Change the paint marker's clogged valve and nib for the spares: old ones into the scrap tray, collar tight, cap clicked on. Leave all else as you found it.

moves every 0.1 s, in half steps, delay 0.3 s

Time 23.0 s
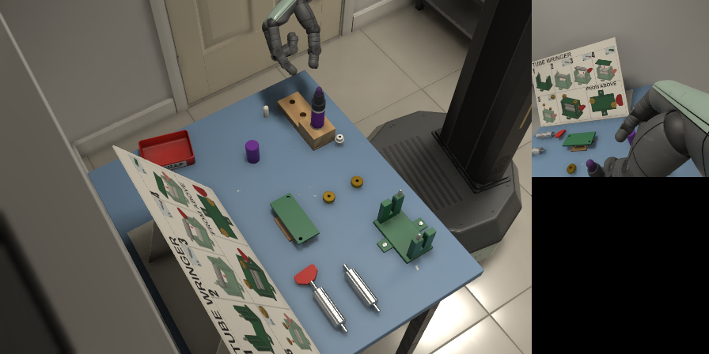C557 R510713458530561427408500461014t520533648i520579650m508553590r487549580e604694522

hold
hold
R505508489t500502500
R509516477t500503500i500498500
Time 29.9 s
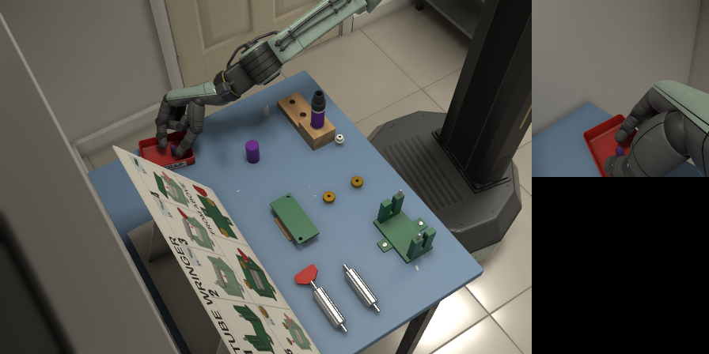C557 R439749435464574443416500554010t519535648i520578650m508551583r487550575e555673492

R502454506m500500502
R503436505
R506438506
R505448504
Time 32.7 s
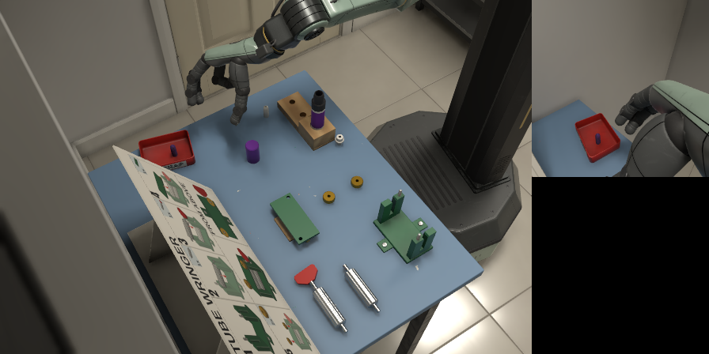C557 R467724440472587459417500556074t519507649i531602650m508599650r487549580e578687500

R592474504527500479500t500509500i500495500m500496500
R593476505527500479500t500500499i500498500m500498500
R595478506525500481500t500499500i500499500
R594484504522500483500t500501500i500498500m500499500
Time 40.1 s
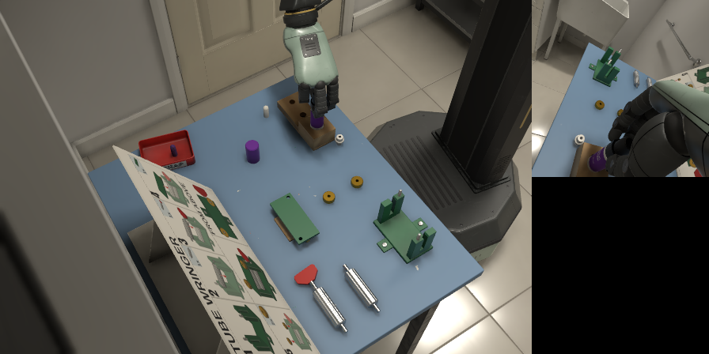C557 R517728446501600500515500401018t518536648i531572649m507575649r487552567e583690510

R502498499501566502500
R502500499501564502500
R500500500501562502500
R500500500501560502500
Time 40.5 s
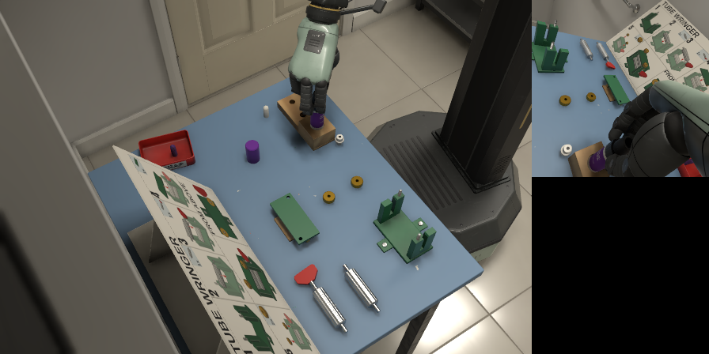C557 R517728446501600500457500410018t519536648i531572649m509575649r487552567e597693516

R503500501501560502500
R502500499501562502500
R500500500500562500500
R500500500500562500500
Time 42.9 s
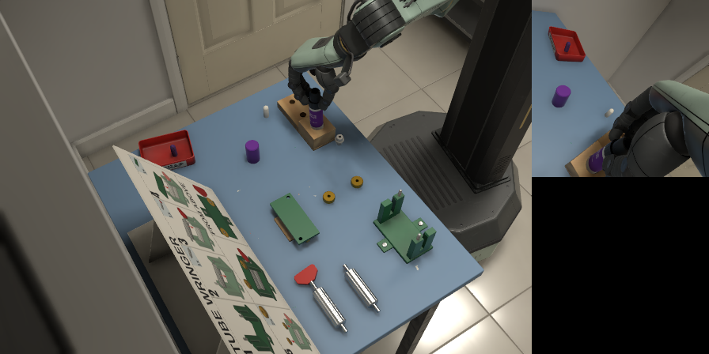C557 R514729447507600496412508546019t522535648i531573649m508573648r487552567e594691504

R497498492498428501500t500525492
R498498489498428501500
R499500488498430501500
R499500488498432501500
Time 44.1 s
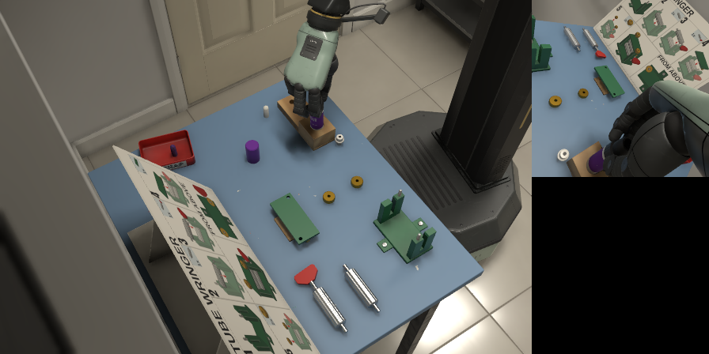C557 R516728444504600507456508411019t521534649i530572649m508573649r487552567e593692512

R511498495499414498500
R512500497499414498500
R513498501498422497500
R504498509493454493500
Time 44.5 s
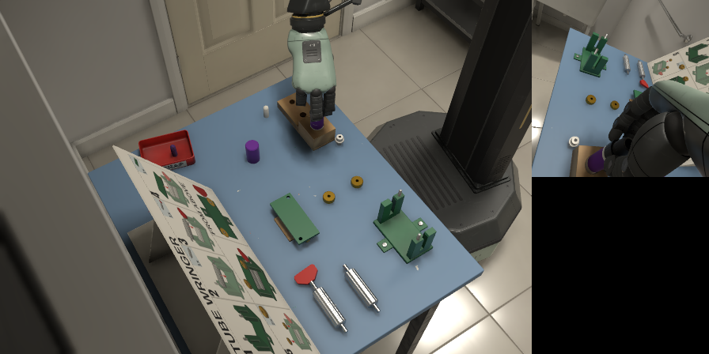C557 R517728443499600508513508401019t520534648i531572649m508573649r487552567e582689508

R494498513489492491500
R495498511491536494500
R499500506497572499500
R502500503500584500500
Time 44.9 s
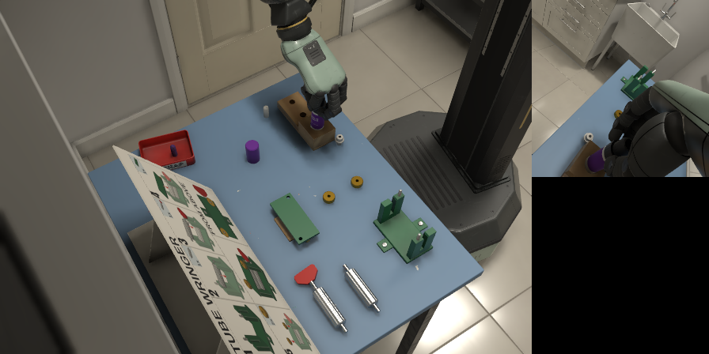C557 R517728444497600503561504421019t519535648i531572649m508574649r487552567e571685503

R503498501500584500500
R501500497500582500500
R501502497499578503500t503524492m499488495
R500500500499574503500
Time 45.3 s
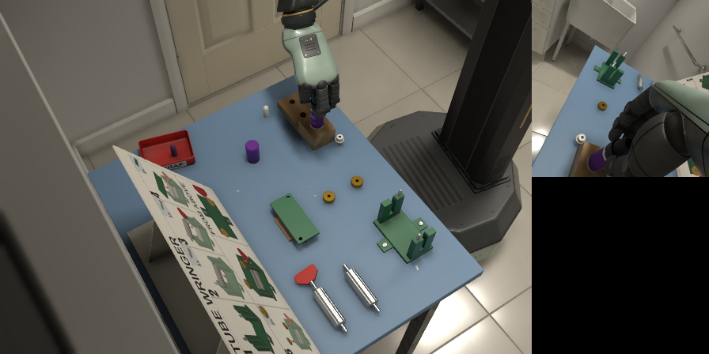C557 R517728446500600500521500402019t519535648i531572649m509574649r487552567e581689509

R501498502501568502500
R500498500501564502500
R500500500499564503500
R500500500499562503500
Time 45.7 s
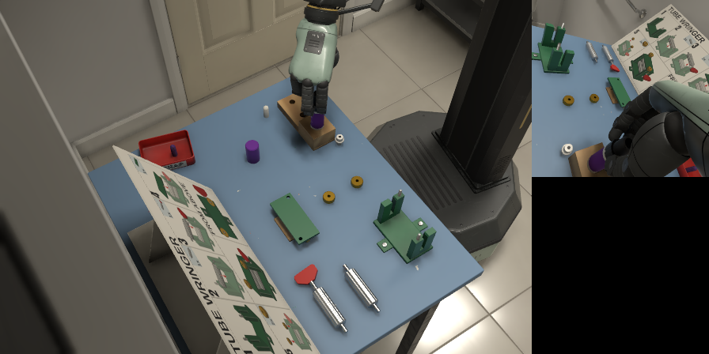C557 R517728446501600500462500407019t519536648i531572649m508574649r487552567e596693515

R500500500500560500500
R500500500500560500500
R500498500501562502500
R502498499501562502500
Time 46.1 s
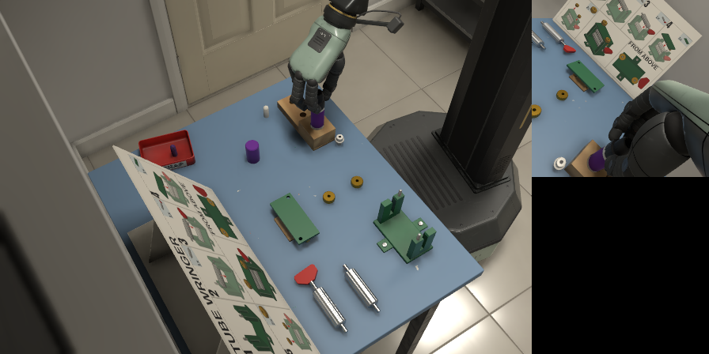C557 R516728446500600500423500436019t520536648i531573649m508574649r487552567e603694518

R501500497503564501500
R499500498502566499500
R500498500500570500500
R500500500502576499500
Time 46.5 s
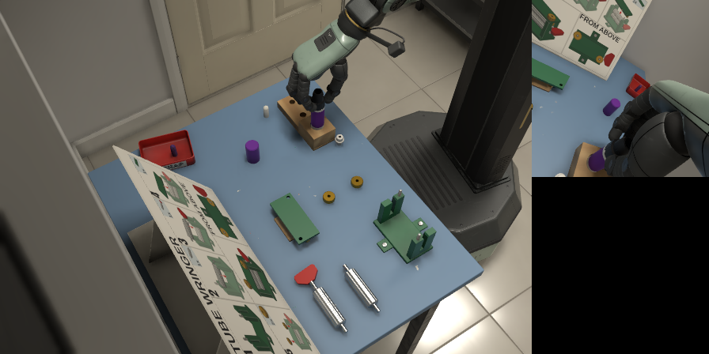C557 R516728446500600499402500478019t520536648i531573649m508574649r487552567e604694516

R500500500502580499500
R502498499502580499500
R501498497502552499500
hold
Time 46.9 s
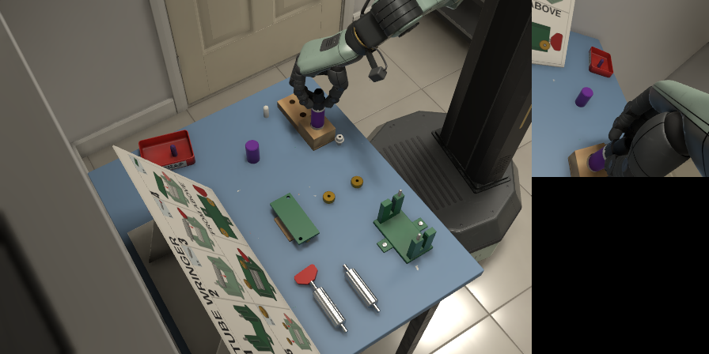C557 R516728446500600499405500532019t520536648i531573649m508574649r487552567e598693507

R501498502502502499500
R501498502502500499500
R500498500
hold
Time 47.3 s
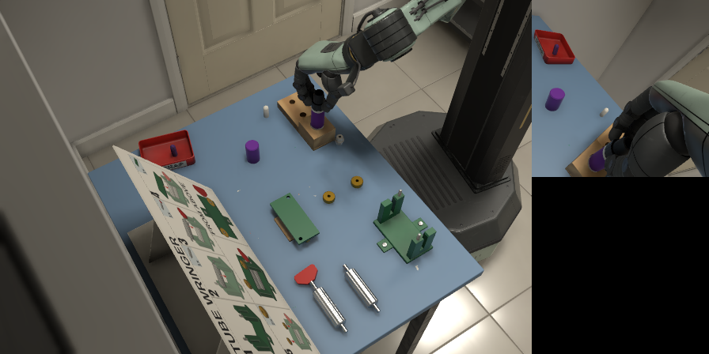C557 R516728446500600499425500566019t520536648i531573649m508574649r487552567e592690498

R498500501499500498500
R491500511493500493500
R483500518489492491500
R487500509493460493500
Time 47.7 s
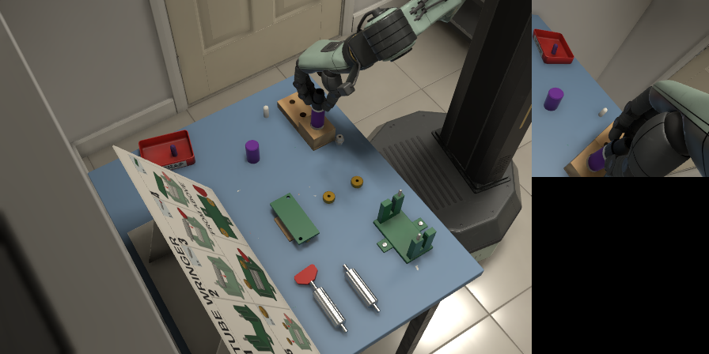C557 R516728446500600500425500566019t520536648i531573649m508574649r487552567e592689497

R490500499499430498500
R492500496500420500500
R494500494498420501500
R494500494498424501500
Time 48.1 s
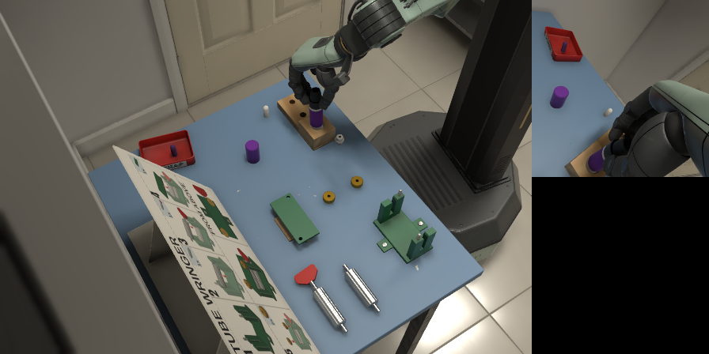C557 R515728447506600495417508555019t521535648i531572649m508573649r487552567e592690501

R496500493498428501500
R496500491498430501500
R498500489498430501500
R499500488497430502500
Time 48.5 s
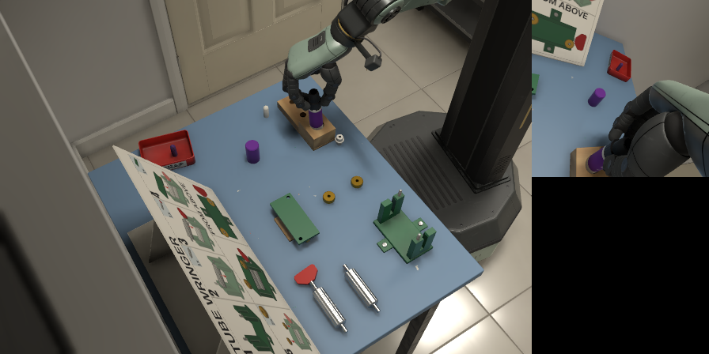C557 R514728446508600500400508498019t521535648i531572649m508573649r487552567e597693510

R499500488497432502500
R499500488498432501500
R502500489498430501500
R502500489498430501500
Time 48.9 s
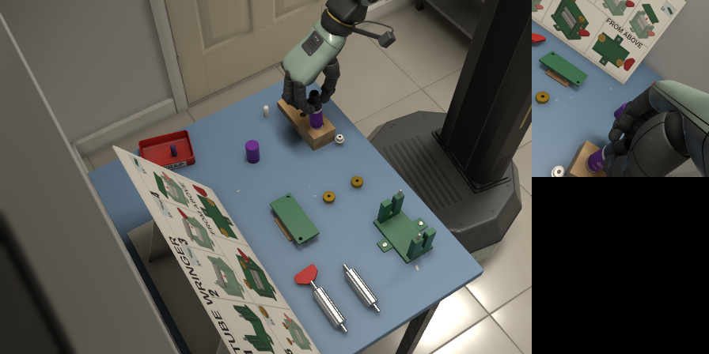C557 R515728445507600504419508442019t521534648i531572649m508573649r487552567e597693513

R503500491500428500500
R504500492499424498500t499525492i498493498
R506500494499422498500
R508498494499420498500
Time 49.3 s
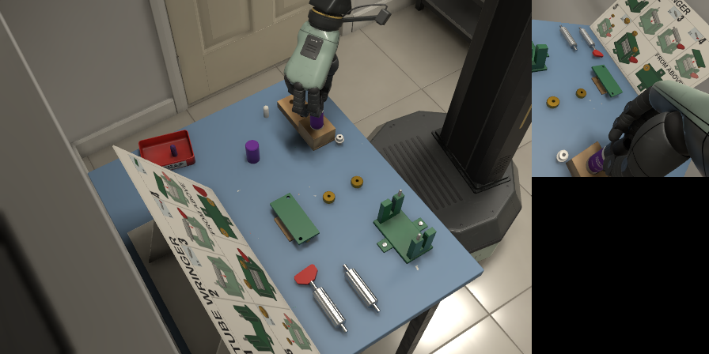C557 R516728444503600507459508409019t521534648i531572649m508573649r487552567e591692511

R511498495499416498500
R512500497499414498500
R513500498499418498500
R506498506494446494500
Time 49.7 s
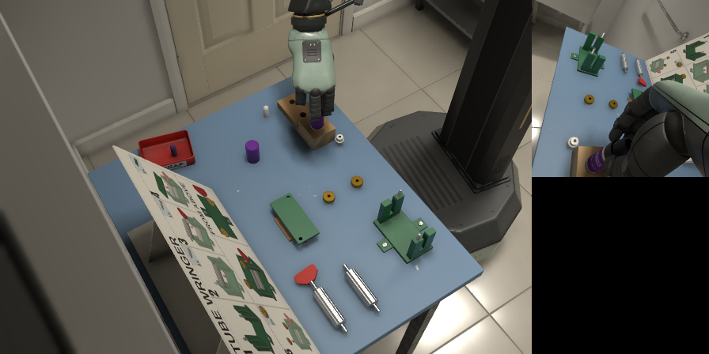C557 R517728443499600508510508401019t520535648i530572649m508573649r487552567e582690508

R497498514489482491500
R494500513490528492500
R497500507496566498500
R499498503500582500500
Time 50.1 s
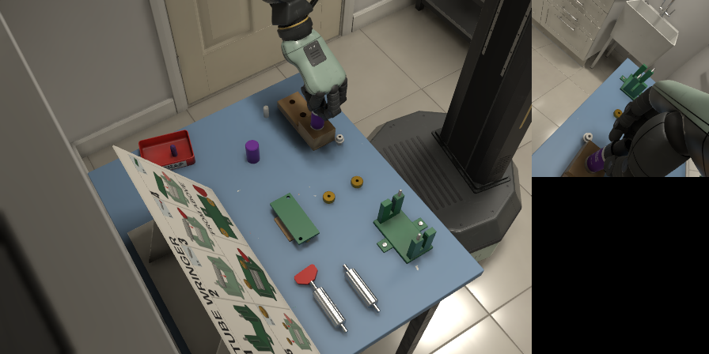C557 R517728444497600504560505420019t520534648i530572649m508573649r487552567e571685502

R502498499500586500500
R501500497498582501500
R499502498499578503500
R500500500501574502500
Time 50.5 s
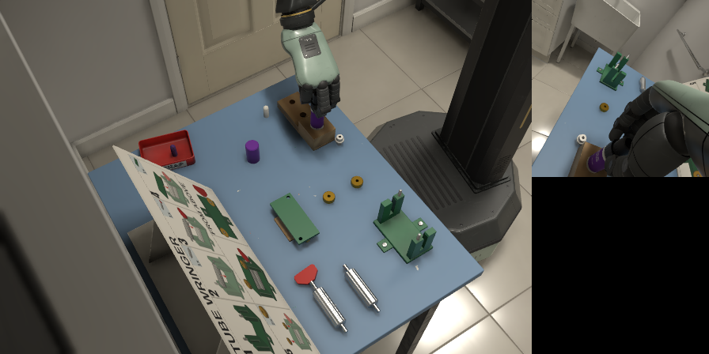C557 R517728446501600500517500401019t519535648i530573649m508574649r487552567e584690511

R501498502501570502500
R500500500499566503500
R500500500499564503500
R500500500501562502500
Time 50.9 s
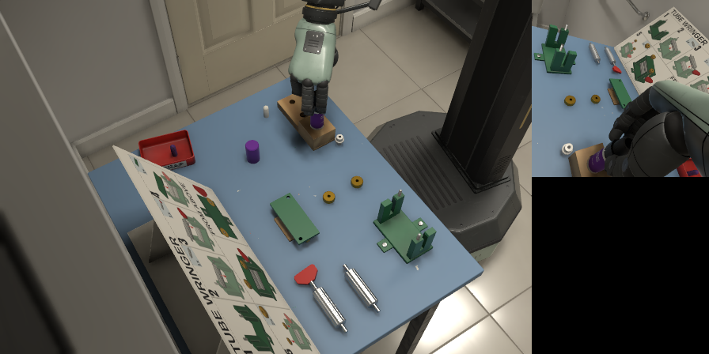C557 R517728446501600500465501406019t519535648i530573649m508574649r487552567e595693515

R500500500501560502500
R500500500501560502500
R500498500500560500500
R500498500500562500500
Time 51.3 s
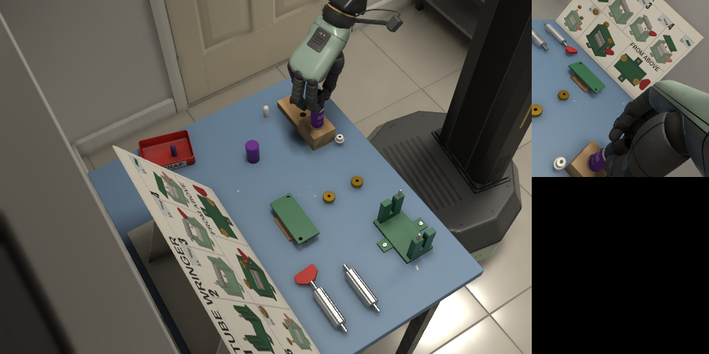C557 R516728446501600500421500439019t519535648i530573649m508574649r487552567e604694518

R500500500503564501500
R500500500503564501500
R500500500502568499500
R502500499502574499500
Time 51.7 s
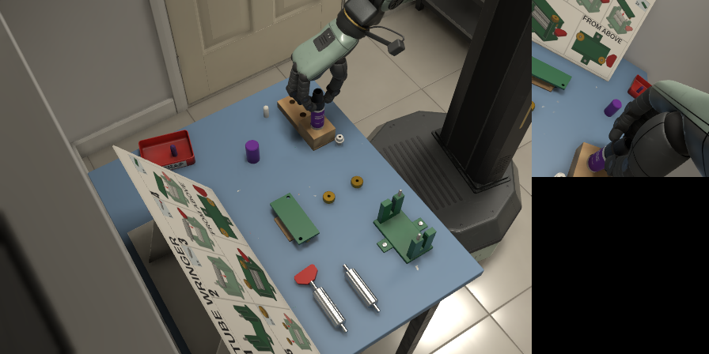C557 R516728446500600499403500476019t519535648i530573649m508574649r487552567e603694516

R502498499502580499500
R502498499502582499500
R500498500502558499500
R499498498502524499500
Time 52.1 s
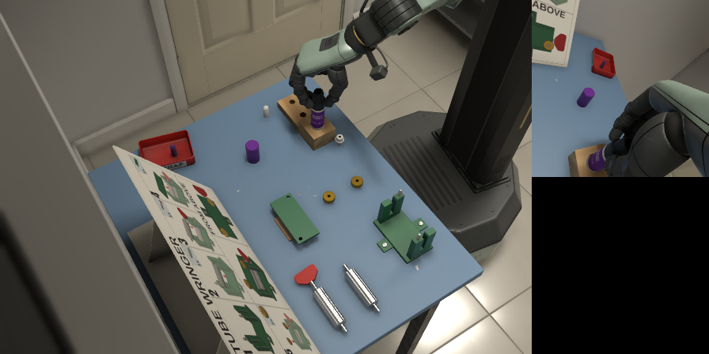C557 R516728446500600499404500529019t519535648i530573649m508574649r487552567e598693507

hold
hold
R503500501502498499500
R500500500
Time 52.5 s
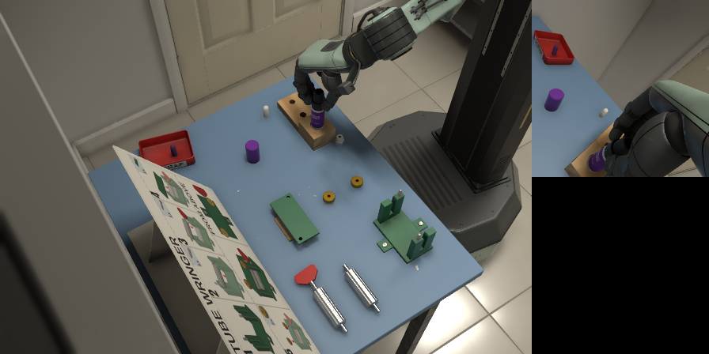C557 R516728446499600499425500566019t519535648i530573649m508574649r487552567e592690498

R493500507495500496500
R487500516489498491500
R487500513492470491500
R491500504497436495500
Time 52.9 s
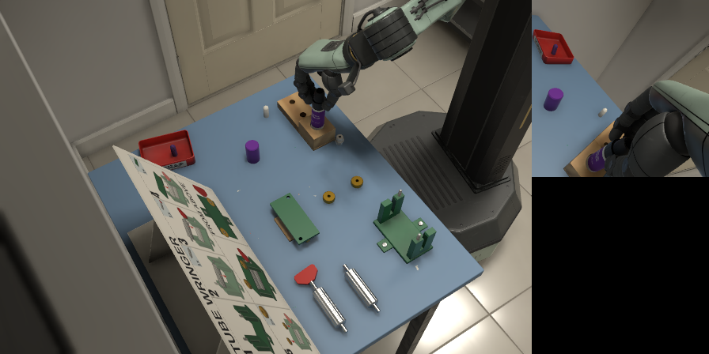C557 R516728446500600500425500566019t519535648i530573649m508574649r487552567e592690497

R492498498497422499500
R492498496498422501500
R492500496499424503500
R494500494499426503500
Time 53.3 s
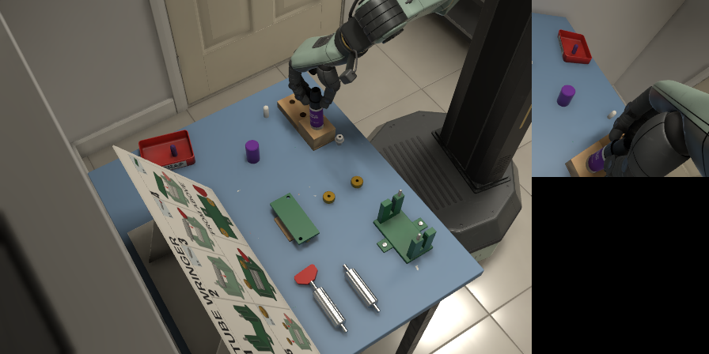C557 R515728447507600496411508546019t520535649i530572649m508573649r487552567e593691503

R496498493498428501500
R497498492498430501500
R496498491498432501500
R498498489498432501500
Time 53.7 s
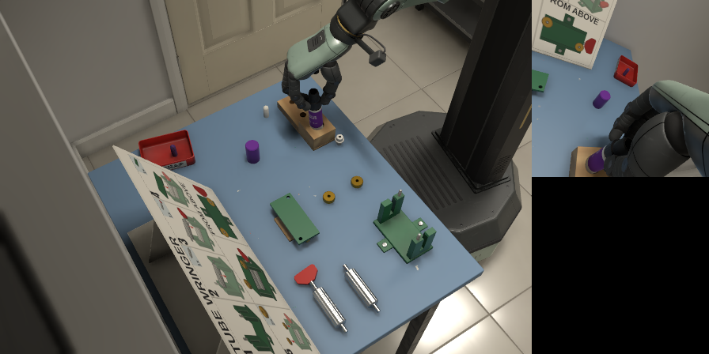C557 R514728446508600500401508489019t520535648i530572649m508573649r487552567e598693511

R499498488498430501500
R499498488497430499500
R501500490497430499500
R501500490498428501500
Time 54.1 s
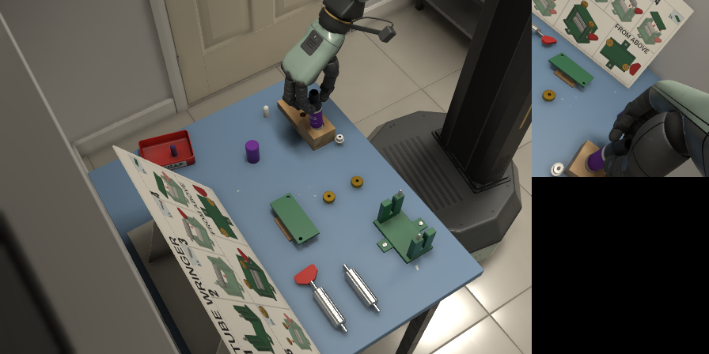C557 R514728445507600504420508441019t520535649i530572649m508573649r487552567e598693514

R503498491500424500500
R504498492499422498500
R506500494499418498500
R508498494499414498500
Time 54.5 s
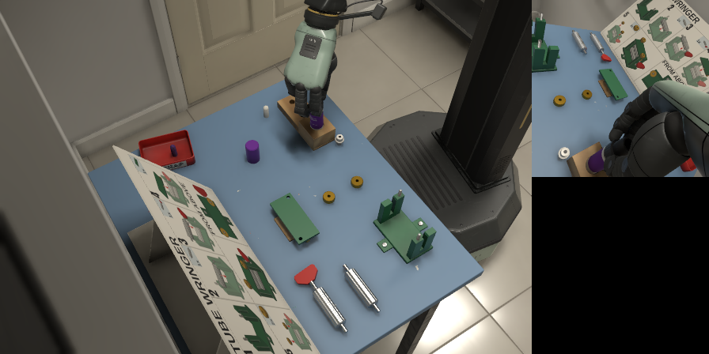C557 R516728444503600507469508405019t520535649i530572649m508573649r487552567e589691511

R511498495499414498500
R512500497499416498500
R508498504495440496500
R500498514488474493500
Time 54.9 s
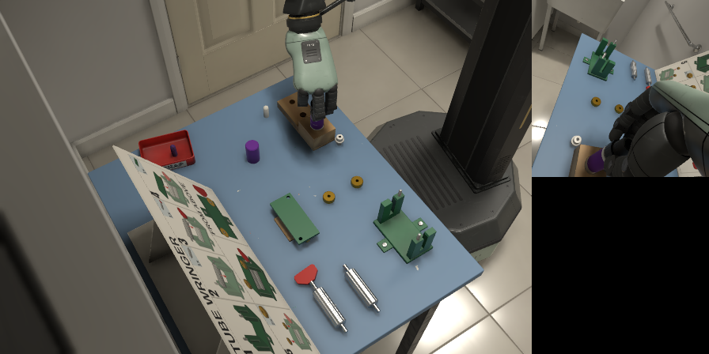C557 R517728443498600508531508405019t520535649i530572649m508573649r487552567e576687505

R496498515488520493500t499525492m500489495
R497498509495560496500
R501500504500580500500
R500500500501586502500
